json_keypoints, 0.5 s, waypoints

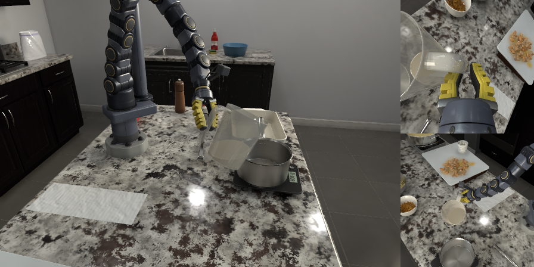R 461 51 274, 65 -33 -68, -21 -94 25, 6. Camera 948 -329 565, -71 53 -46, 59 81 0
{"arm": {"points": [382.6, 90.9, 355.7, 464.0, 63.9, 270.7, 458.3, 38.9, 277.3]}}

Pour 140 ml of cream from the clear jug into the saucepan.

{"arm": {"points": [354.2, 155.9, 346.3, 430.7, 105.3, 268.3, 428.3, 88.4, 279.5]}}
